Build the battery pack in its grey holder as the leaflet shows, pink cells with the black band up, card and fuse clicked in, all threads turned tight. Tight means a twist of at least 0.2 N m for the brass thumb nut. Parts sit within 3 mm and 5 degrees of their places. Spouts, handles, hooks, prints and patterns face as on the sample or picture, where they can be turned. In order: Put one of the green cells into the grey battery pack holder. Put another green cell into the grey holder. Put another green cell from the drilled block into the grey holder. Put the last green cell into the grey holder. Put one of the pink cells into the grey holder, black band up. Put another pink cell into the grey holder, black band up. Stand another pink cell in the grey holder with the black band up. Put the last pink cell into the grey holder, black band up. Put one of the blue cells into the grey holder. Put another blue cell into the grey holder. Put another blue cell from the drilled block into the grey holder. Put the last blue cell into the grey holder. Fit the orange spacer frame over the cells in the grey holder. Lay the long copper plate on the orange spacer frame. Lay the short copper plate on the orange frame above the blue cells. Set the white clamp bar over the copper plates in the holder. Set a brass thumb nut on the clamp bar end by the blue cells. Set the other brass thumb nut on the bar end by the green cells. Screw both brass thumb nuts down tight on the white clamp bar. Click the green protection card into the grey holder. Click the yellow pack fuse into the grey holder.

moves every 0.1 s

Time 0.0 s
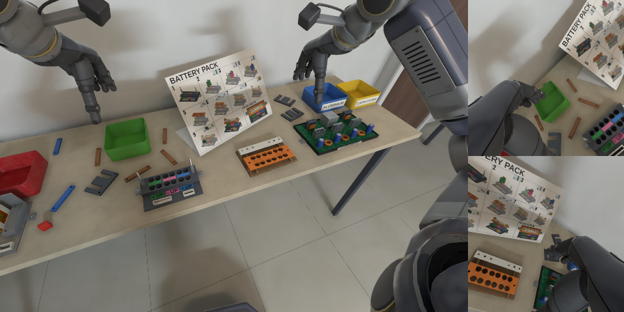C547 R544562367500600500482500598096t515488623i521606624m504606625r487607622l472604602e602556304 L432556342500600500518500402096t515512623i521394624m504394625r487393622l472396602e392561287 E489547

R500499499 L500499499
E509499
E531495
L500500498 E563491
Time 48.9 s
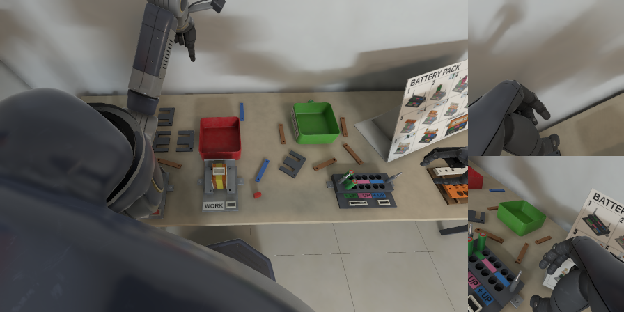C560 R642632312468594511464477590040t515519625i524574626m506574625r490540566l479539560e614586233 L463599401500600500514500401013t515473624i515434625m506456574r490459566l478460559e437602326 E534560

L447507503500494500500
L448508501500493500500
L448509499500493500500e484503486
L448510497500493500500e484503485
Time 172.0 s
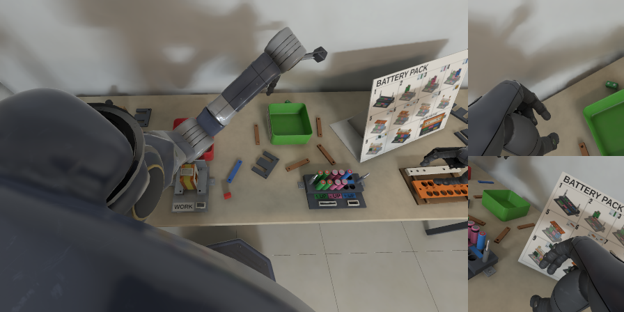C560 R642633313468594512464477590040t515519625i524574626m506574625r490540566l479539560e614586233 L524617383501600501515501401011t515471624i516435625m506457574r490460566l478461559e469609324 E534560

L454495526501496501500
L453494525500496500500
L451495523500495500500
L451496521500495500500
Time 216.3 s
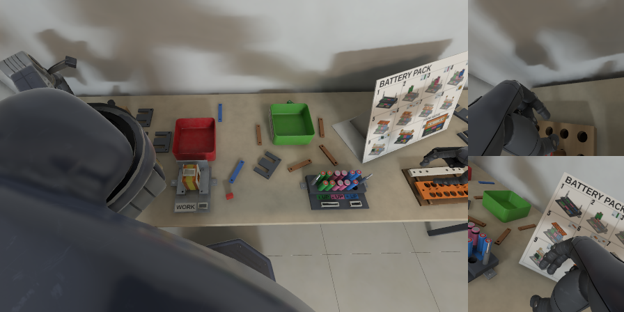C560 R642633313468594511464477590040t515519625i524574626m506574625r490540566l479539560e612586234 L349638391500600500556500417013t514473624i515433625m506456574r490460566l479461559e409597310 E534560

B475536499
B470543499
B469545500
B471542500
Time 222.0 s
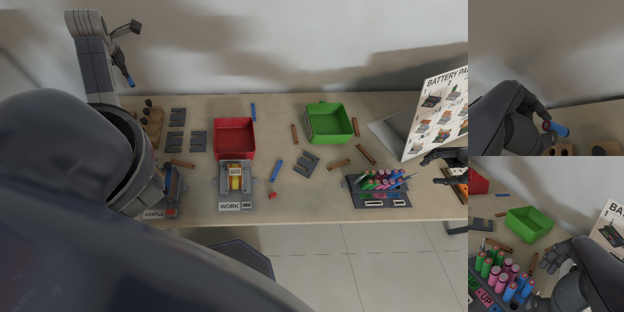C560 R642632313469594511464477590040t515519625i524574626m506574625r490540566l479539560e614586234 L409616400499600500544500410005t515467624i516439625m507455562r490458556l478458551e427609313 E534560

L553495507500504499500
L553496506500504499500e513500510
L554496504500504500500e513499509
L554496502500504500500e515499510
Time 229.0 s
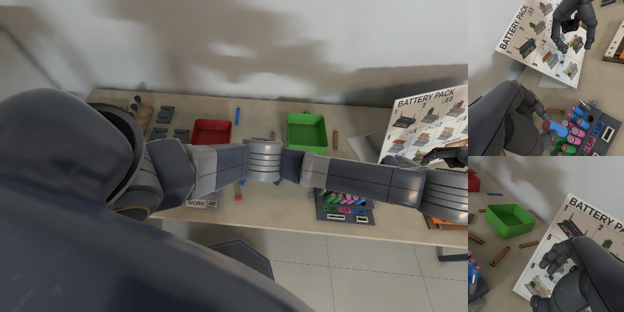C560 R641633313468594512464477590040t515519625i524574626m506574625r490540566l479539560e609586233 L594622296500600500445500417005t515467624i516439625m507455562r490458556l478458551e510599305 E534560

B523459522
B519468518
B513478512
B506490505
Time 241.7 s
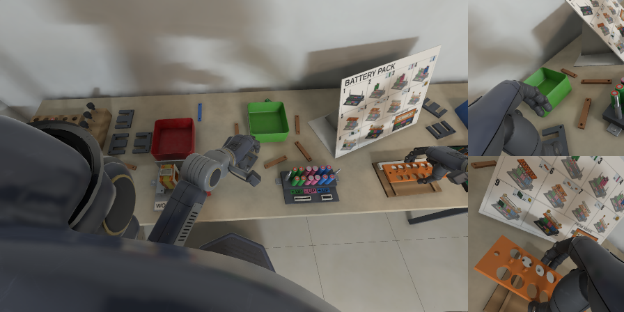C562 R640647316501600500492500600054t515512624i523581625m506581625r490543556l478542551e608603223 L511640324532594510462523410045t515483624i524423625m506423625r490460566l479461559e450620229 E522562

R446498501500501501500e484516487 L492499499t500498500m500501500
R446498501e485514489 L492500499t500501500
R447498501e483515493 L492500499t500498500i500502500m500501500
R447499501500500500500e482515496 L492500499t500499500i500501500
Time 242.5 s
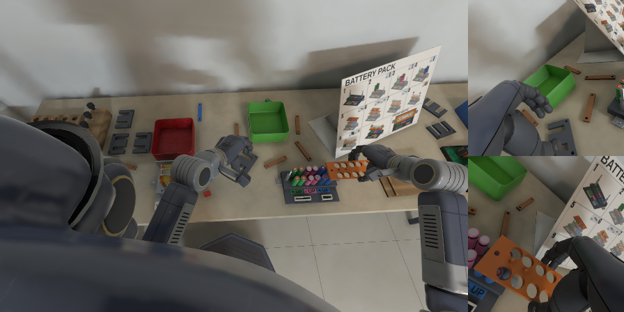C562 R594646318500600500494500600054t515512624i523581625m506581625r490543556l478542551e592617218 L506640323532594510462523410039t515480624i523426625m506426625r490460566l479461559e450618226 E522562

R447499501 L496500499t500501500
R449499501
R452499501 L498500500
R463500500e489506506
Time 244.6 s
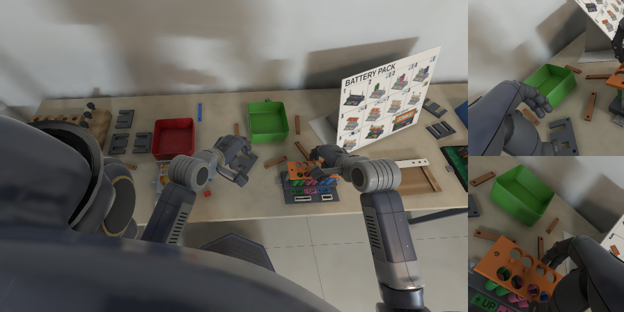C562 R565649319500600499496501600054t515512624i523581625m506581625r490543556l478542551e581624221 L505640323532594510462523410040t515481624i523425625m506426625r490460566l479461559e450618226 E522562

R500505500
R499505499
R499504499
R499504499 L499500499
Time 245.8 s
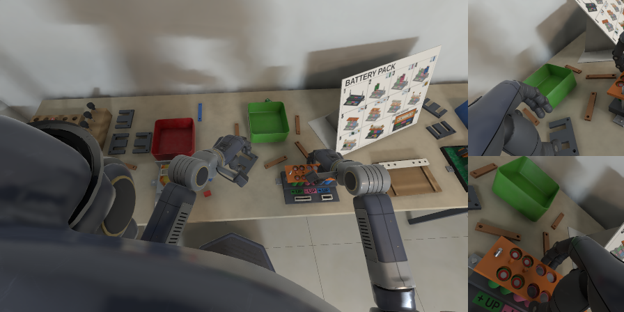C562 R566656319500600499496501600054t515512624i523581625m506581625r490543556l478542551e578625219 L505640323532594510462523410040t515481624i523425625m506426625r490460566l479461559e450618225 E522562

R500504499
hold
R499500499
hold
hold
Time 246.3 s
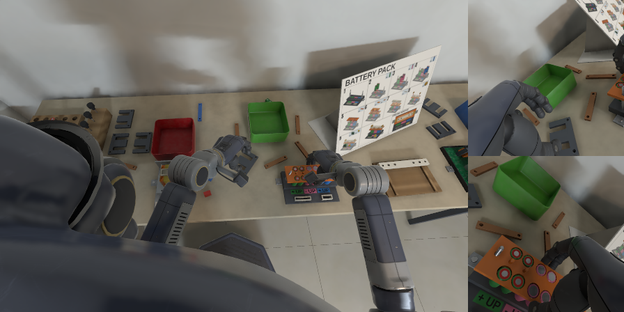C562 R566657319500600499496501600054t515512624i523581625m506581625r490543556l478542551e577625219 L505640323532594510462523410040t515481624i523425625m506426625r490460566l479461559e450618225 E522562

Rt501515498i499493499m500492498 L491496503500498500500
R500498499t500504500i500498500m500498500 L481492508500496500500
Rt500499500i500501500m500501500 L469493513501494500500
Rt500498500i500503500m500503500 L459496518500492500500
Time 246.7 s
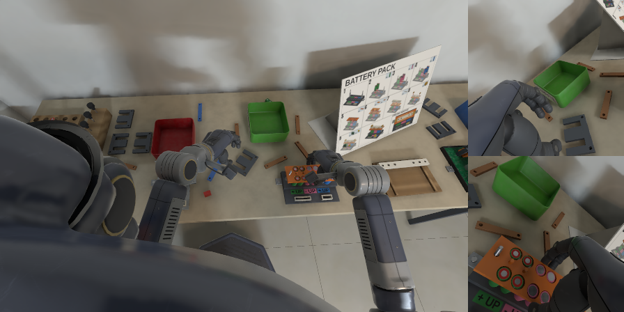C562 R566657319500600499496501600057t514510624i523582625m506582626r490543556l478542551e577625219 L495638328531594513469523408040t515481624i523425625m506426625r490460566l479461559e451618226 E522562

Rt500497500i500504500m500504500 L453498520500490500500
R499497499t500495500i500505500m500505500r500500501l500500501 L451499521500490500500
R499489499i500505500m500505500r500500503 L451500521500490500500
R502481500501499500500t501505500i500495500m500495500r500497510l501497508 L452500522500490500500
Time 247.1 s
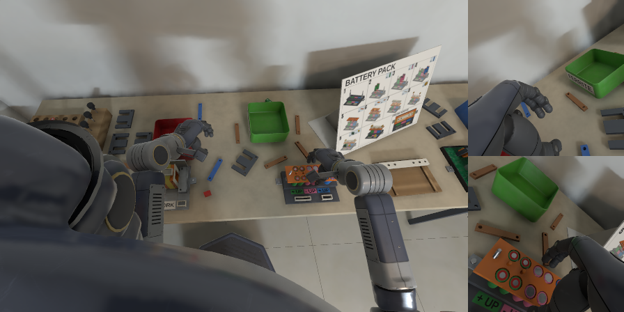C562 R566654319500600499496501600067t514506624i523587625m506588626r490543558l478542552e578625219 L474638338529594517483523404040t515481624i523425625m506426625r490460566l479461559e455621231 E522562

R510477501502497501500t501512500i500488500m500488500 L452500522500490501500
R521477503502494503500 L451499521500490501500
R534483505503491506500t500502500i500499500m500499500l500500502 L451499520500489500500
R544490507505489508500t500509499i500497500m500496499r500501499l500501499 L451500519500489500500
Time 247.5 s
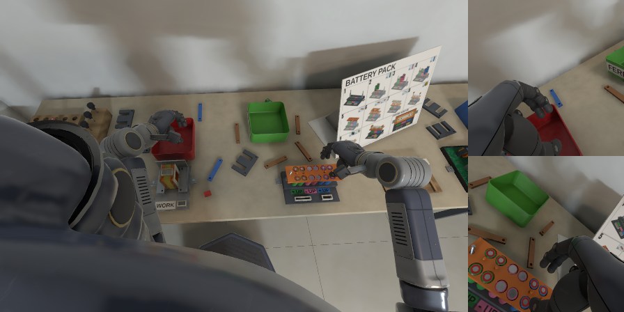C562 R577646321493600503485496599047t515516625i523578626m506578626r490540566l479539559e588620221 L453638348526594521499522403040t515481624i523425625m506426625r490460566l479461559e458626243 E522562

R549493508506487508500t500503500m500498500r500501500l500501500 L451500518500489501500
R550493508505487508500t500503500 L451499517500488501500
R549493508505487509500t500506499i500495499m500496499r500499500 L450499516500488501500
R548493509505486509500t500499500i501500500m500499500r500499500 L449500514499487501500
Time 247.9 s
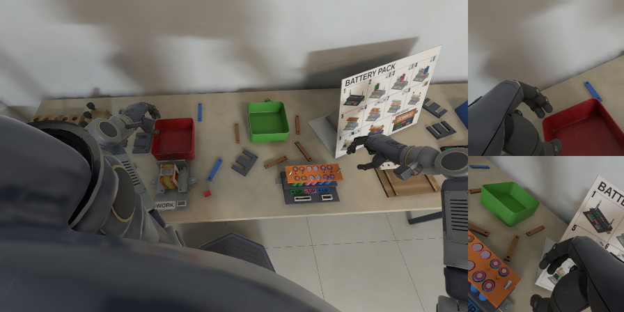C562 R599643325479598508467486593036t515522624i523573625m506573625r490540566l479540559e600611223 L430638356521595525516522404040t515481624i523425625m506426625r490460566l479461559e457629257 E522562

R545493509504487509500i500501500 L448500512499487501500
R540494508503488508500m500502500l500499500 L448499511499486501500
R529495505502491505500m500501500 L448499509499485501500
R518497503502495503500 L447499506499485502500
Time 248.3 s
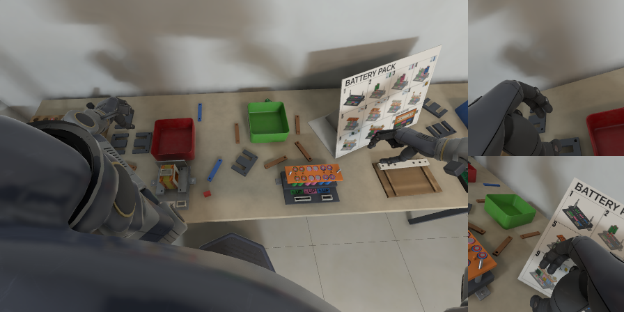C562 R614640328468595508454478586040t515519624i523574625m506574625r490540566l479539559e609602235 L407638361514595527536520409040t515481624i523425625m506426625r490460566l479461559e454629271 E522562

R508499500501498502500 L447499502498484502500
R502499499 L447499499498483501500t500496500i500504500m500504500
L448498496498482501500t500489500i500511500m500511500e486495521
L450498494497482501500t500495500i500502500m500502500
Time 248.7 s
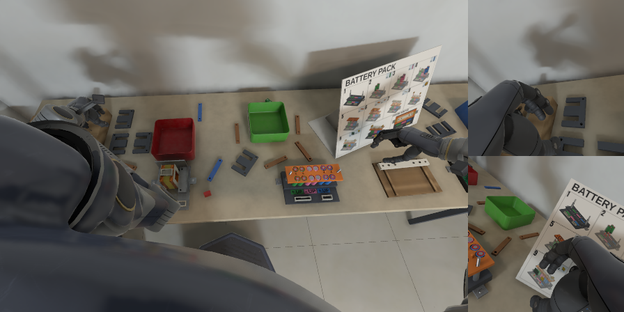C562 R616640329467594508454477586040t515519624i523574625m506574625r490540566l478539559e610600237 L384637360506596526558518421028t515475625i524432626m506432625r490460566l479461559e449628282 E522562

L452499490496482501500i500502500m500502500
L455499487496482501500t500500499i500501500m500501500
L458498483497482501500t501494498i500506499m500505499r500500499
L460498479496482501500t500497500i500503500m500503500r499500500
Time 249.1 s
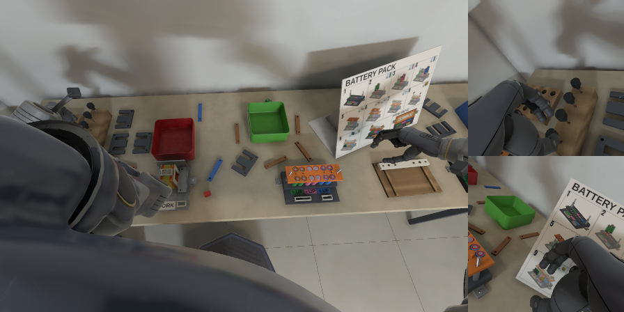C562 R616640329467594508454477586040t515519624i523574625m506574625r490540566l478539559e610600237 L364637354499598521577514438022t515471623i524435625m506434625r490460566l479461559e444625290 E522562

L462498476496482500500t500497501i500503500m500503500
L465498474496483500500t500502501i500499500m500499500
L467498471495483499500t500496499i500503499m500503499r500500499
L469498469495482499500t500500499i500499500m499500500r501500500
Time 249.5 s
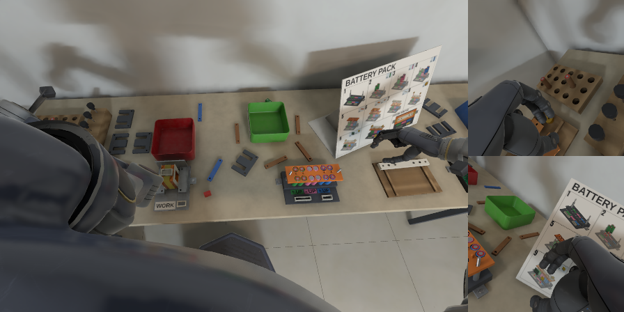C562 R616640329467594508454477586040t515519624i523574625m506574625r490540566l478539559e610600237 L348636342496599513591509460019t515470624i524436625m506436625r490460566l479461559e438622295 E522562

L471498466496482499500t500494499i500502500m500503500r500500499
L473498463496483498500t501491498i499504499m500504499r500500497l500500497
L475498461495483497500t501487497i499507499m500506498
L477499458495483497500i499506499m500505498r500500497l501500497
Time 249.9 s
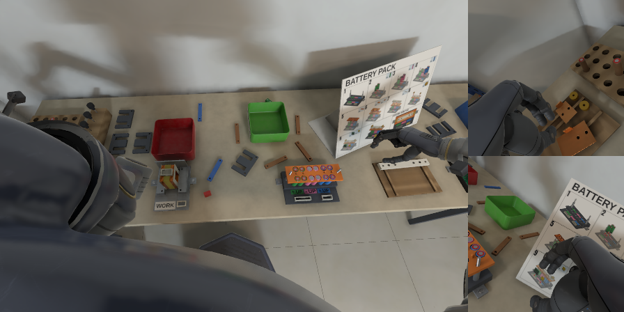C562 R616640329467594508454477586040t515519624i523574625m506574625r490540566l478539559e610600237 L337636326497600506599504485004t516460622i523441624m506441623r490460563l479461557e432619298 E522562

L479500459496484497500t499508502i501497501m500497501r500500502l500500502
L482500462496486497500m500495502r500500502l500500502
L487503472497490498500
L493506483498494499500r500500502l500500501
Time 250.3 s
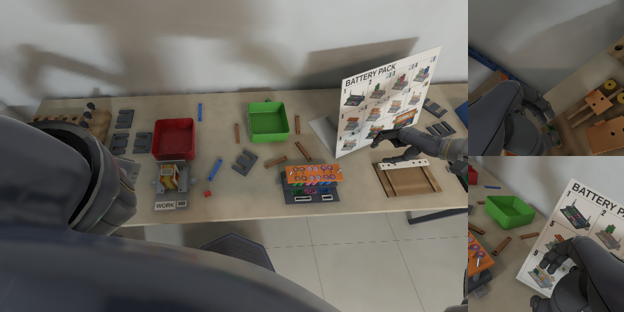C562 R616640329467594508454477586040t515519624i523574625m506574625r490540566l478539559e610600237 L330637312500600501600500504017t515469624i524437625m506437625r490460565l478461558e427616299 E522562

L497504492
hold
L500500499l501500501
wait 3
L501500499
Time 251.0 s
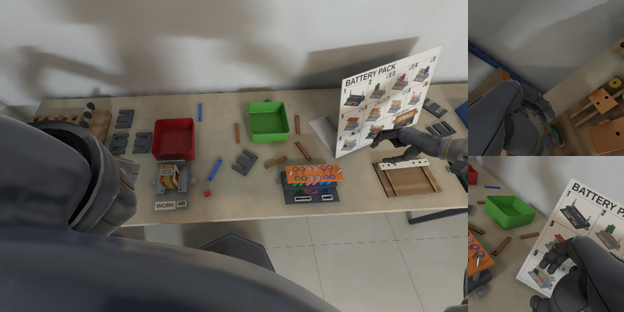C562 R616640329467594508454477586040t515519624i523574625m506574625r490540566l478539559e610600237 L329638311500600500600500505018t515470624i524437625m506437625r490460566l479461560e426616299 E522562

L502500499
hold
hold
hold
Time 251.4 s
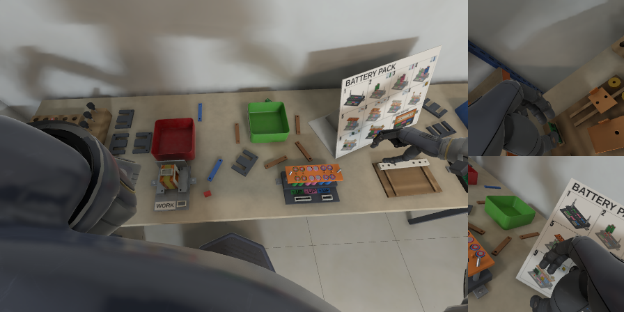C562 R616640329467594508454477586040t515519624i523574625m506574625r490540566l478539559e610600237 L330638311500600500600500505018t515470624i524437625m506437625r490460566l479461560e427616299 E522562

L499507504501502500500
L499516511503504500500
L499526518504507499500
L498533524505509499500
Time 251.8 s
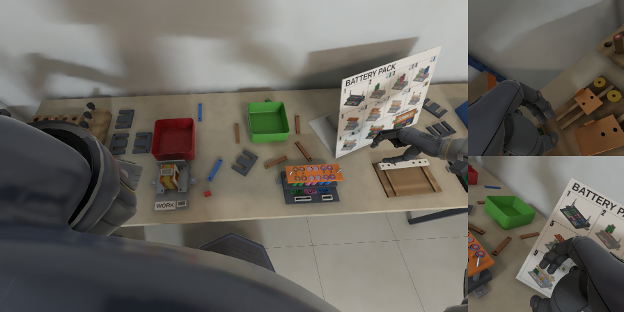C562 R616640329467594508454477586040t515519624i523574625m506574625r490540566l478539559e610600237 L329646317501600504600499497018t515470624i524437625m506437625r490460566l479461560e428617298 E522562

L497535525505510499500
L498533522505509500500
L499526515504506500500
L499517508502503500500
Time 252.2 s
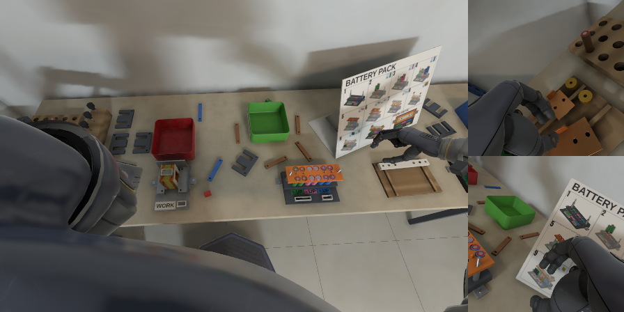C562 R616640329467594508454477586040t515519624i523574625m506574625r490540566l478539559e610600237 L329660326503599510599498485018t515470624i524437625m506437625r490460566l479461560e428618297 E522562

L499507503
L500501500
hold
hold
L500507499
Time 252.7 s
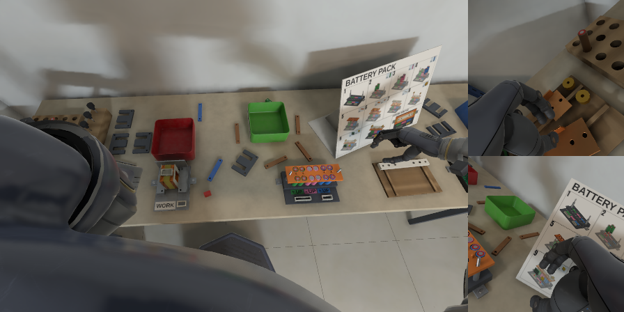C562 R616640329467594508454477586040t515519624i523574625m506574625r490540566l478539559e610600237 L329661327503599510599499485018t515470624i524437625m506437625r490460566l479461560e427618297 E522562

L500515499501501501500t500497500i500503500m500504500
L501517499t500496500i500504500m500505500
L501514499i500504500
L500507499t500496500i500504500m500505500
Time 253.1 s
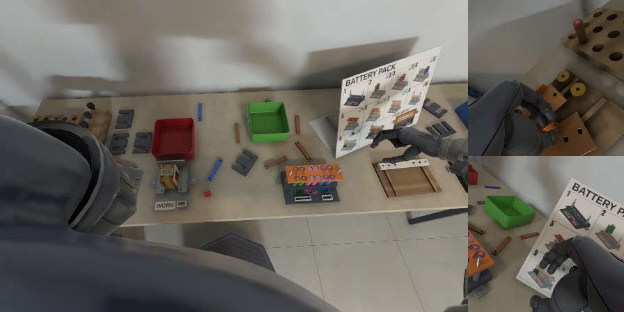C562 R616640329467594508454477586040t515519624i523574625m506574625r490540566l478539559e610600237 L329668327502599511599500484010t515466624i524440625m506441625r490460566l479461560e428618295 E522562

Lt500497500i500504500m500505500
Lt500497500i500504500m500505500
Lt500496500i500505500m500505500
Li500505500m500505500
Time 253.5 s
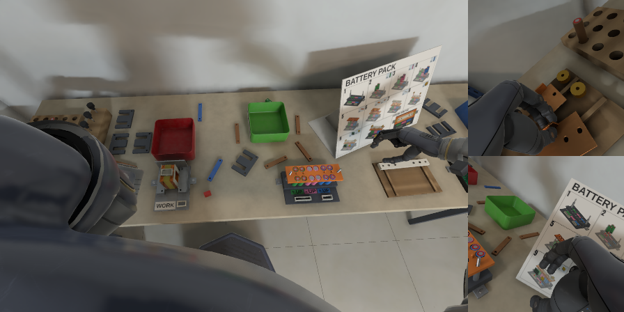C562 R616640329467594508454477586040t515519624i523574625m506574625r490540566l478539559e610600237 L329668327502599511599500484002t515463624i524445625m506447626r490460566l479461560e428618295 E522562

Lt500496500i500505500m500501500
Lt500498499i499501499m500501499
Lt501493497i499502498m500503497r500499498l500500498
Lt501489496i498504498m500506497r500500497
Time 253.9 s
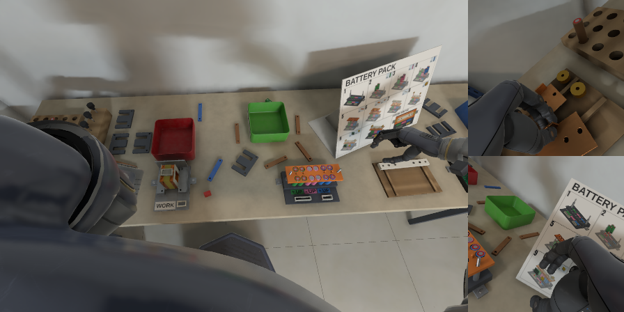C562 R616640329467594508454477586040t515519624i523574625m506574625r490540566l478539559e610600237 L329668327502599511599500484000t515462624i524446625m506447625r490460566l479461559e428618295 E522562

Ll500500497
Lr500500497
Li499505498r500500497l501499498
L500498499r500500497l501499498
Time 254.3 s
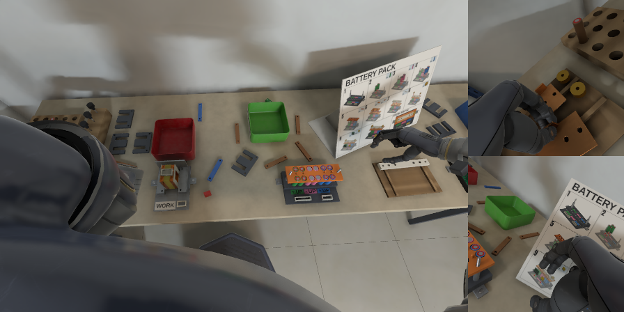C562 R616640329467594508454477586040t515519624i523574625m506574625r490540566l478539559e610600237 L329668327502599511599500484000t515461624i523447625m507448625r490460562l479460556e428619295 E522562

L500489499r500500497l501499498
L500477499
L500462500500504500500i499504498r500500497l500500498
L501452500500508500500
